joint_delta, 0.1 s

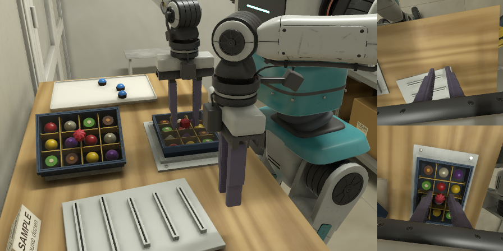R joints 102 12 -104 112 97 -75 16, 333 3 57, 0 1 -100, -99 15 0, 42. L joints 113 73 -113 118 -85 86 -145, 385 339 87, 0 0 -100, 16 99 0, 28. Torso joints 365. Base. Camera 647 807 475, -33 -83 -45, -93 37 0

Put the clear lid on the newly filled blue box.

R500500500500500500500504 B500500500
